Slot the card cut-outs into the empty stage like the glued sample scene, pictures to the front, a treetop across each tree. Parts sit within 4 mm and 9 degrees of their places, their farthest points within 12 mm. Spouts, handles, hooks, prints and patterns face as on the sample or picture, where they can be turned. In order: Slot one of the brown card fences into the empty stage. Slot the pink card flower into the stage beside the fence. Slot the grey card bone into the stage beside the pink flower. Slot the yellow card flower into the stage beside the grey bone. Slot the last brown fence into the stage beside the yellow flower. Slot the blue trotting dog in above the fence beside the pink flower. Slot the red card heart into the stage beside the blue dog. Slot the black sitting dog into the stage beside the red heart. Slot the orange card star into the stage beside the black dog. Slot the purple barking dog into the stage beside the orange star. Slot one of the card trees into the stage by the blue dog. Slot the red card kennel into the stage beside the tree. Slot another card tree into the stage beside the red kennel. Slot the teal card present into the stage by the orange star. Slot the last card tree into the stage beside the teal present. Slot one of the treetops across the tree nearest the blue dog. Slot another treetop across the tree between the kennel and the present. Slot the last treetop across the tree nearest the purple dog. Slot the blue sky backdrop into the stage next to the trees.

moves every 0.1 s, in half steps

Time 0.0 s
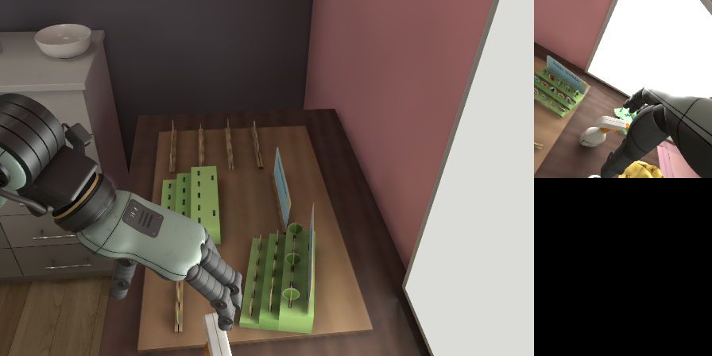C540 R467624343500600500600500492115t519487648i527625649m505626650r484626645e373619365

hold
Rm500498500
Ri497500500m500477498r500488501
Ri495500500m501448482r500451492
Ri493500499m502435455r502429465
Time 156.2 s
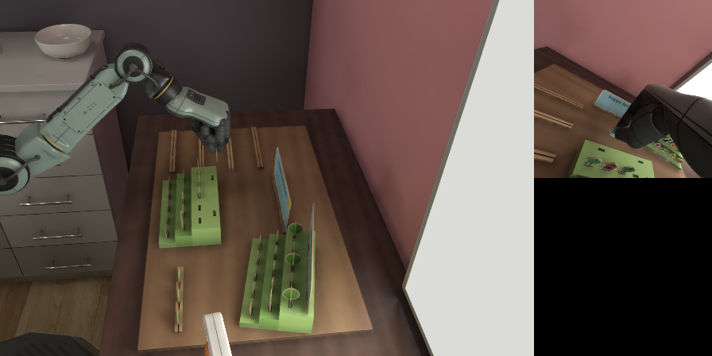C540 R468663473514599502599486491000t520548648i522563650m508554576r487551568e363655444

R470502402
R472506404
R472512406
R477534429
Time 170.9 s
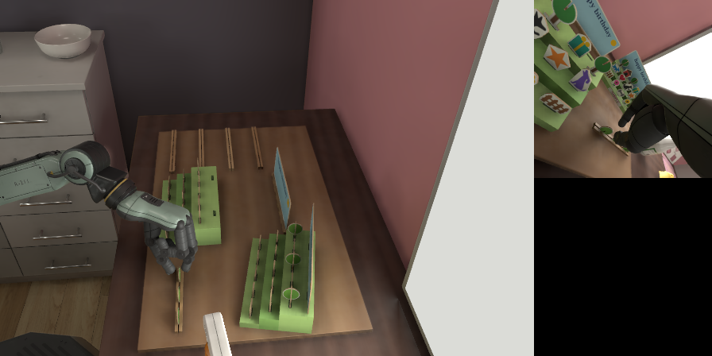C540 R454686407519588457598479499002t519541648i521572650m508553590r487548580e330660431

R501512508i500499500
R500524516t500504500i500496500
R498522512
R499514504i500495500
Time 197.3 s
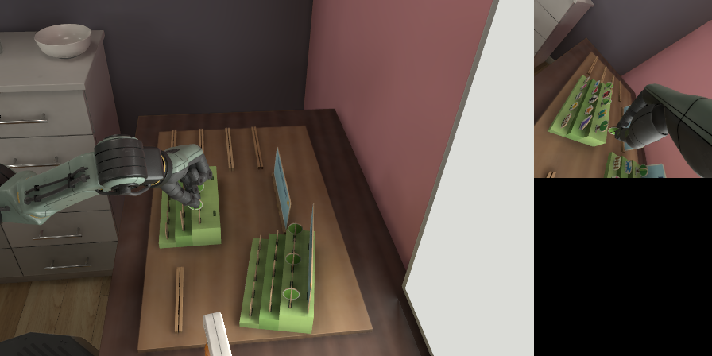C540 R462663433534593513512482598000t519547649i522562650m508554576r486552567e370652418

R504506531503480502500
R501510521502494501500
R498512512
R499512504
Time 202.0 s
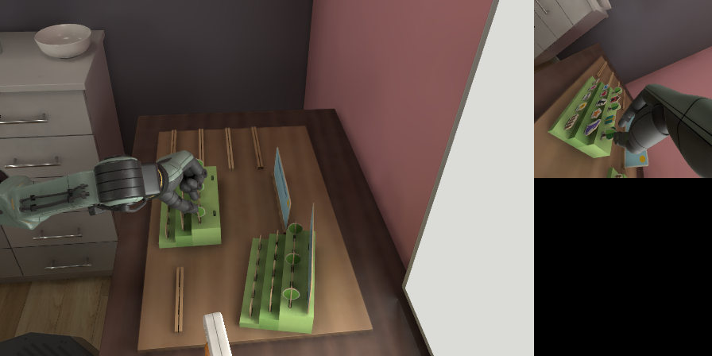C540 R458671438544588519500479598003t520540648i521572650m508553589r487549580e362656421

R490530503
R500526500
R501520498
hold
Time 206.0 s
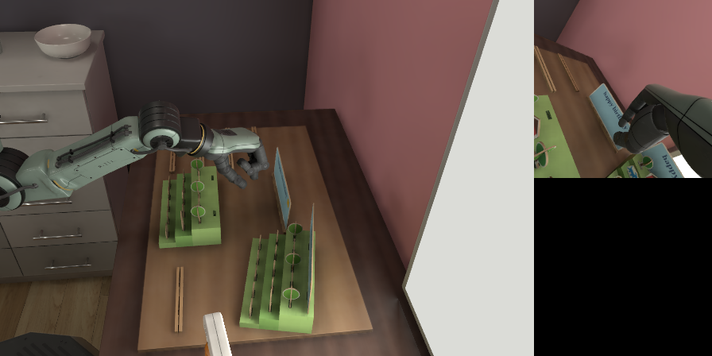C540 R489667454530596502579474555003t520540648i521572650m508553589r487549580e371653431

R542498528507534508500
R542498528507534508500
R541498525507532508500
R540500524505532507500
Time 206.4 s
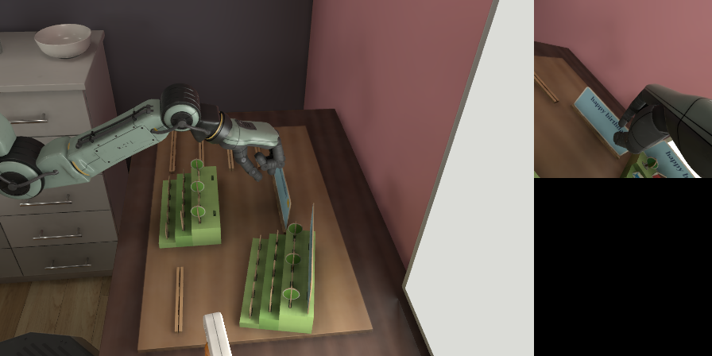C540 R498667460523597501592478532003t520540648i521572650m508553589r487549580e378649436

R535500523505534507500
R531500519507534508500
R526502515505534509500
R520504513505534509500
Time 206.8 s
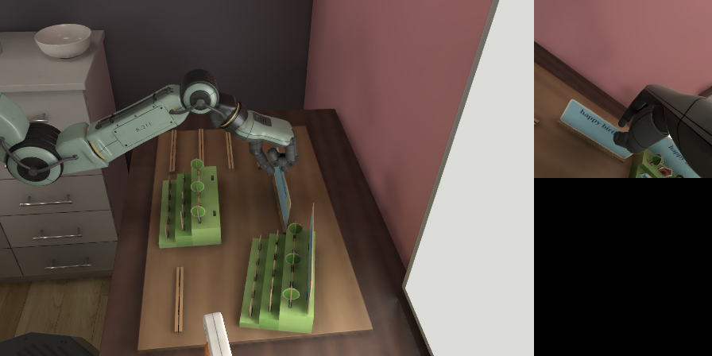C540 R505668464517599501598483506003t520540648i521572650m508553589r487549580e386644441

R515504510507530508500
R511506506505518504500
R503506502
hold
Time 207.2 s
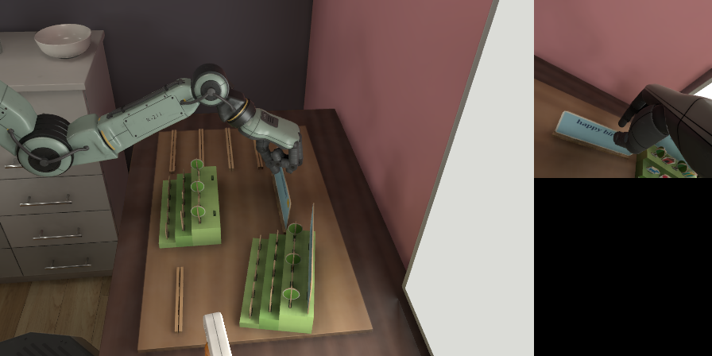C540 R507669465513599502599487491003t520540648i521572650m508553589r487549580e389642444

hold
R500500500
R500504503i500499500
R503522510t500504500i501496500
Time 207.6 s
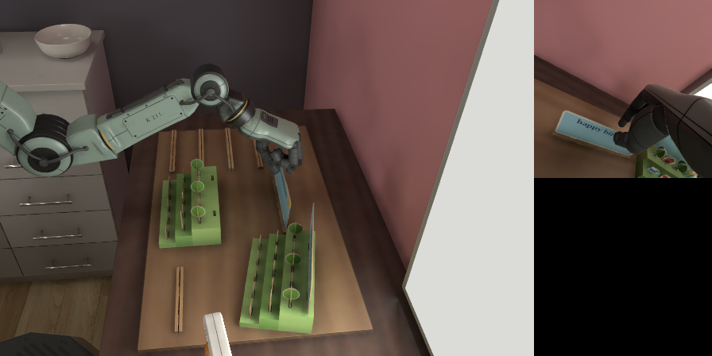C540 R507669466514599502599487491003t520540648i521572650m508553589r487549580e389642444

R505536517
R503532512i501495500
R502518504t500503500i500496500
R500508500t500503500i500496500
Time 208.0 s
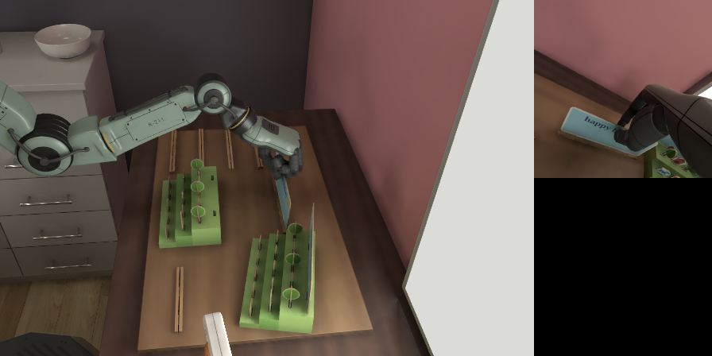C540 R508676468513599502599487491000t520544648i522567650m508553589r487549580e388642445

Rt500503500i500495500
Rt500503500
Rt499500500i500499499
Rt500504499i501495498m500499499r500500499
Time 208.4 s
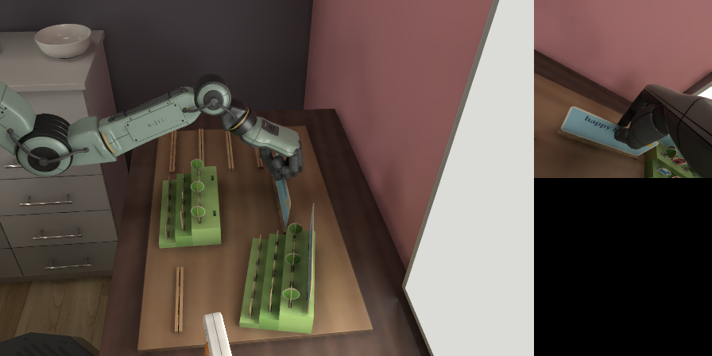C540 R508676468514599502599487491000t520546649i522564651m508553589r487549580e388642445

Rt501509497i502491496m500500496r500500496
Rt501513496i502488496
R500496500t501512496m500500496r500500496
R500484500m500500496r500500497
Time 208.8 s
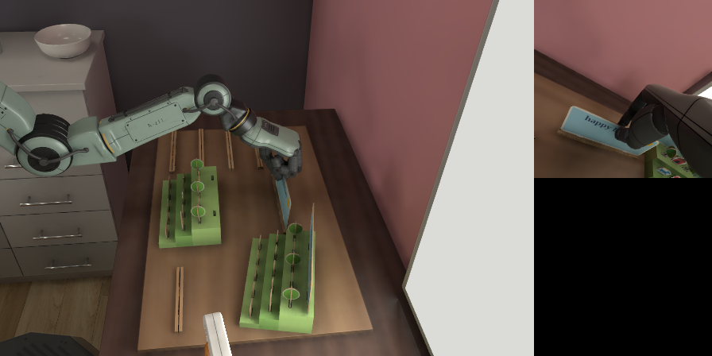C540 R508676468514599502599487491000t519547648i522563650m508553585r487549576e388642445

R500468500i502488495m500500496r500500497
R498446499t502511496m500500496r500500497
R494426498i502489496m500500496r500501497
R484414498499500502500
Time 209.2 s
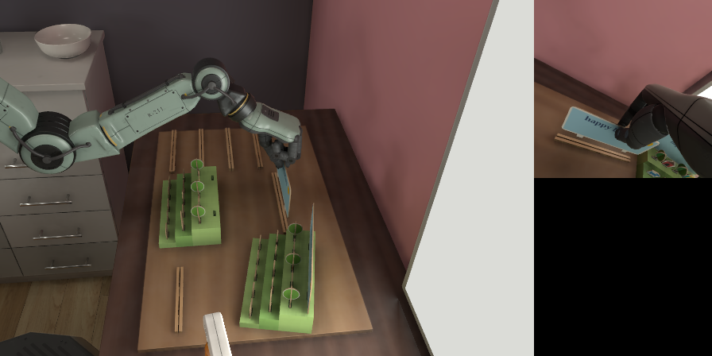C540 R507664468514599502599486491000t520547648i522563650m508553580r487549572e390641445

R468414495496500502500m500500497r500501497
R441438491m500501497r500501497
R416470487497500500500
R402492481497500500500
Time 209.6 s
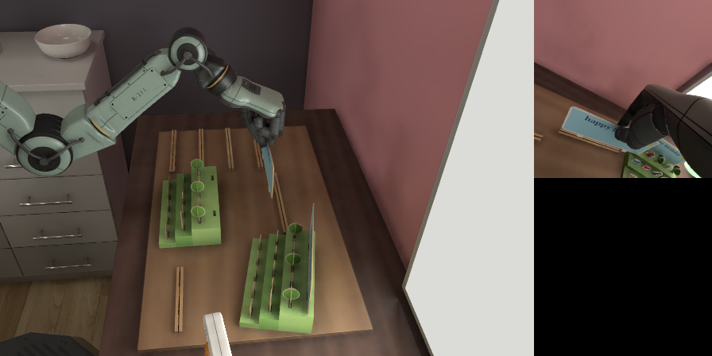C540 R495651466514599500599486491000t520547648i523563650m508554576r487550569e386644445

R400500482496500502500r500502499
R401506483496500502500
R406514484
R427534486498500503500
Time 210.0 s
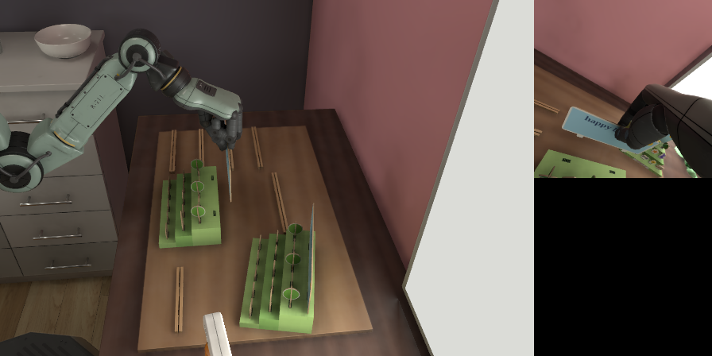C540 R474652462515599498598485492000t520547648i523563650m508554576r487552568e370652442

R453550491
R478548495
R494536501
R500520500
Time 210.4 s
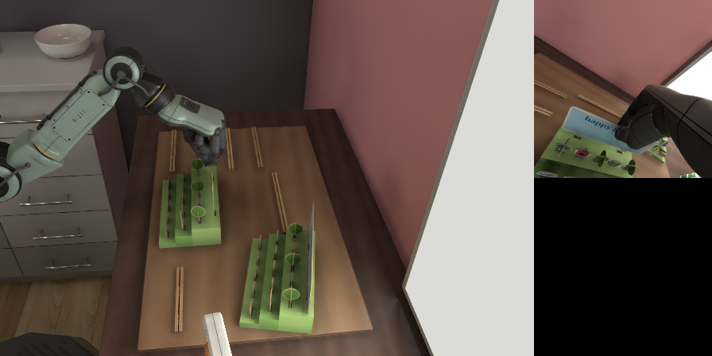C540 R467661461514599497599486492000t520547648i523563650m508554576r487552568e361656440

hold
hold
hold
R500502503
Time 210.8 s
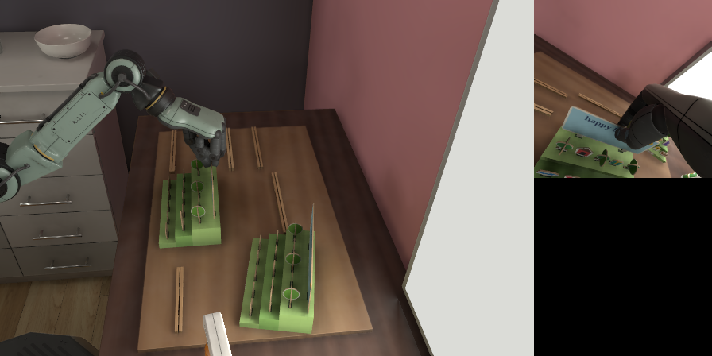C540 R467662461514599497599486492000t520547648i523563650m508554576r487552568e360656440

R500504503
hold
hold
hold
R503506500
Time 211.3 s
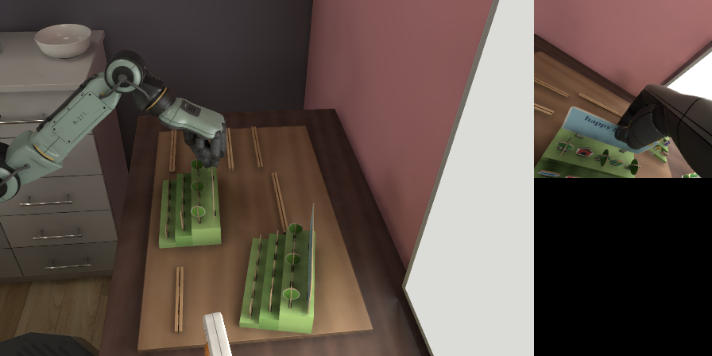C540 R467662461514599497599486492000t520547648i523563650m508554576r487552568e360656440

R506510499
hold
hold
R500500500t503512496
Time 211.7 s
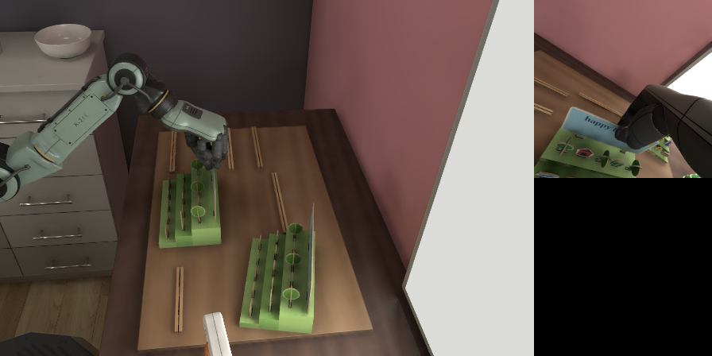C540 R468663461514599497599486492000t520547648i523563650m508554576r487552568e360656439

hold
hold
R500504500
R500508500
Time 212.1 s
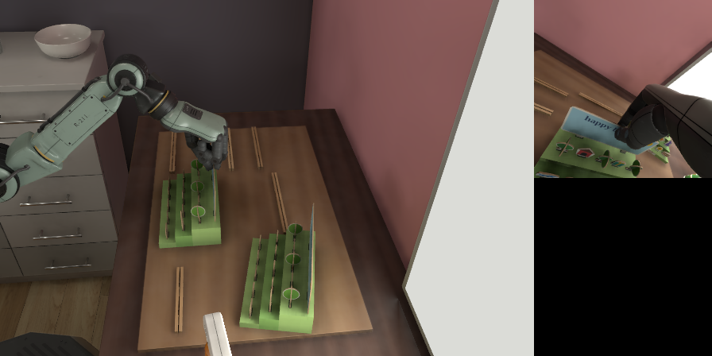C540 R468664461514599497599486492000t520547648i523563650m508554576r487552568e360656439

R498506499
hold
hold
hold
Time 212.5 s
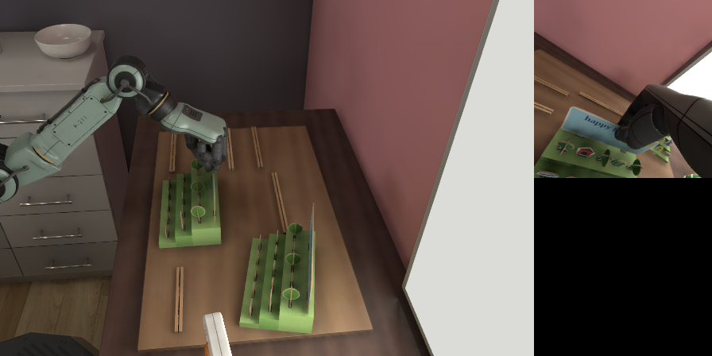C540 R468665461514599497599486492000t520547648i523563650m508554576r487552568e359656439

R499506494506500499500
R497510490510500500500
R497506490507500501500
hold
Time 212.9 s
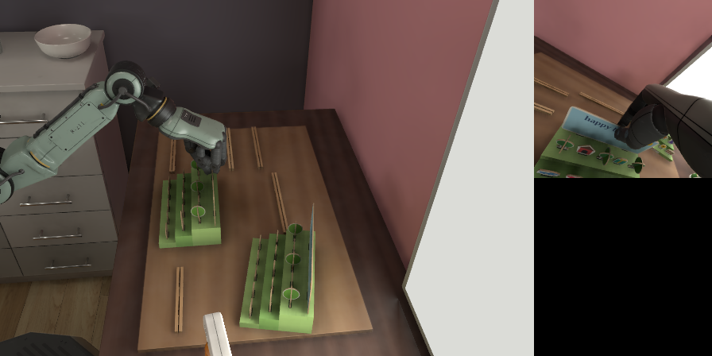C540 R468666459514599502599487491000t520547648i523563650m508554576r487552568e358657438

R500502500
hold
Rt502509497i501492497
R500504500t501503499i501497499
Rt500499500i500501500
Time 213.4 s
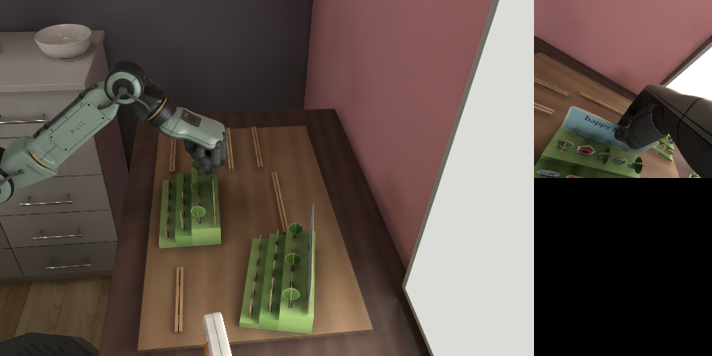C540 R468666460514599502599487491000t520547648i522563650m508554576r487552568e358657438

hold
Rt500499500
Ri500501500
Rt500497500i499503500
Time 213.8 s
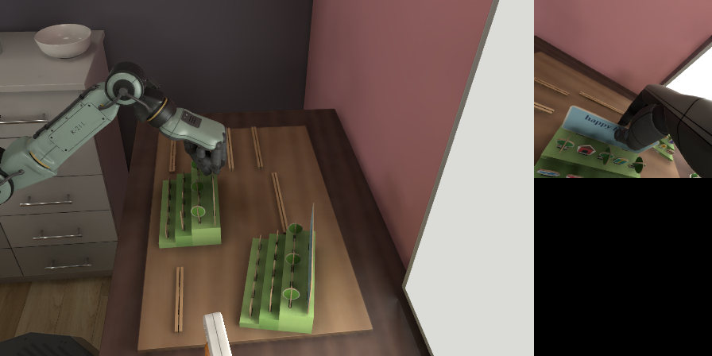C540 R468666459513599502599487491000t520545648i523564650m508554576r487552568e358657438

R500498500t500494500i499508500m500499504r500498503
R500496500t500494500m500500505r500497507
R500484500t500497500i499505500m500497507r500497508
R500470500m500499507r500498508
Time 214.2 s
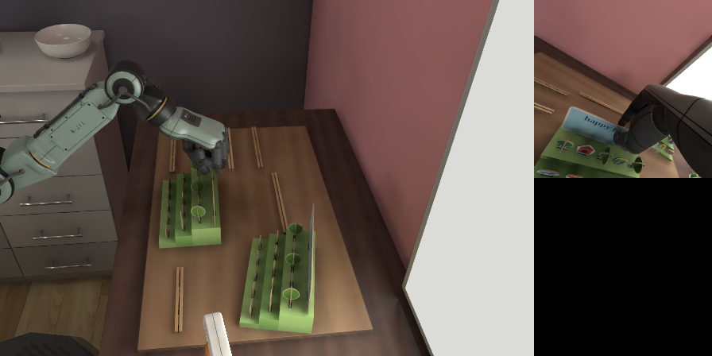C540 R468665459513599502599487491003t520540648i522572650m508553581r487549574e358657438

R495454496t500501500m500501505r500499505
R486444489m500501505r500500503
R465448470r500500502
R443462452
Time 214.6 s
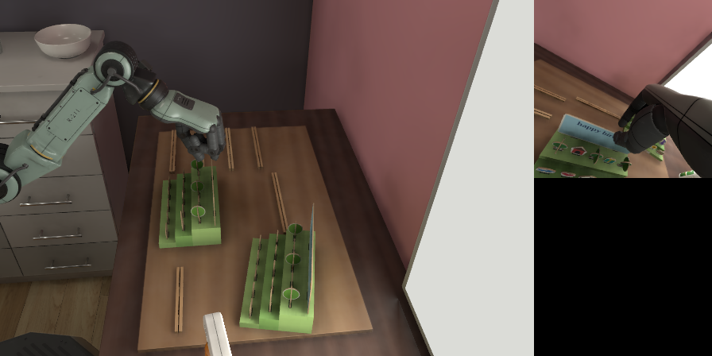C540 R464654456514599502599486491003t520541648i521572650m508553588r487548579e361656438

R432482444m499500502
R431496443
R437502448
R448502456
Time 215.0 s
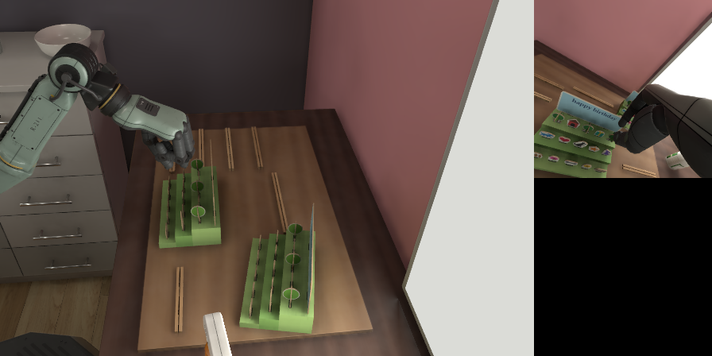C540 R449651444514599502599486491002t520541648i521572650m507553590r487548580e350659433

R464502469
R478502480499500502500
R489500491
hold
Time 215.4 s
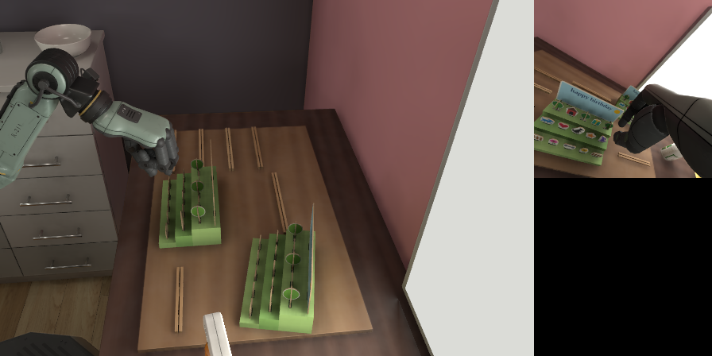C540 R443651440514599502599486491002t520541648i521572650m507553590r487548580e345660432

hold
hold
hold
hold
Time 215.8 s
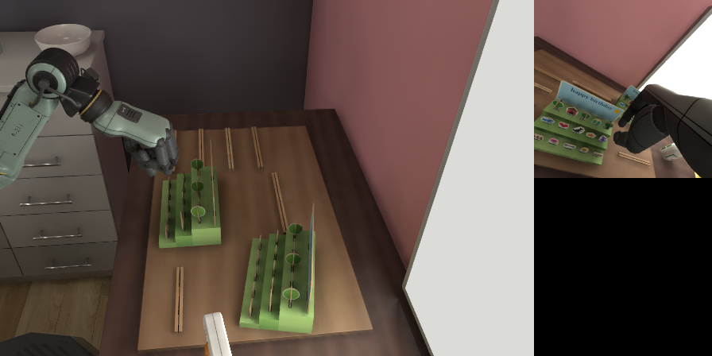C540 R443652440514599502599487491002t520541648i521572650m507553590r487548580e345660432

hold
hold
hold
hold
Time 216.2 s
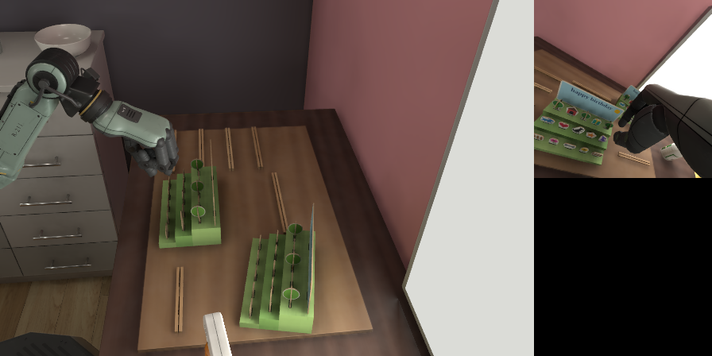C540 R443652440514599502599487491002t520541648i521572650m507553590r487548580e345660432

hold
hold
hold
hold
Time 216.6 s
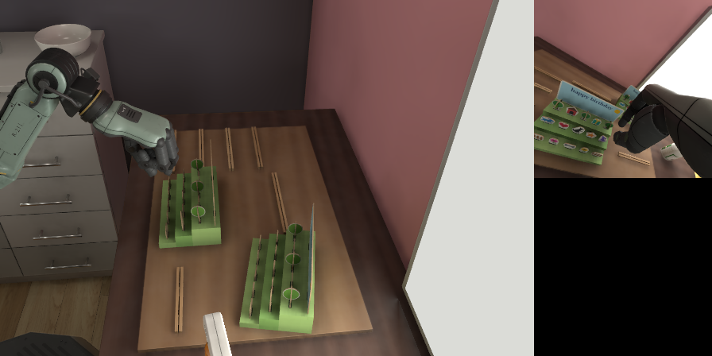C540 R443652440514599502599487491002t520541648i521572650m507553590r487548580e345660432

done
